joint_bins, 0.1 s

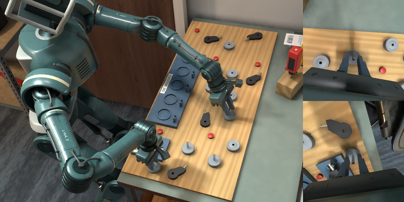R joints 80 64 -106 120 -107 71 -94, 362 -265 52, 0 0 -100, -44 -90 0, 24. L joints 75 -3 -90 37 73 -58 18, 653 -19 59, 34 -15 -93, -44 -90 -1, 24. Torso joints 368. Base. Camera 598 -1096 1390, -15 64 -75, 99 9 -12

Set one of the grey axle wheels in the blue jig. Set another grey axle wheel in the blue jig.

127 126 127 128 125 129 131 1 127 128 129 127 129 128 125 1 128 128 128 128
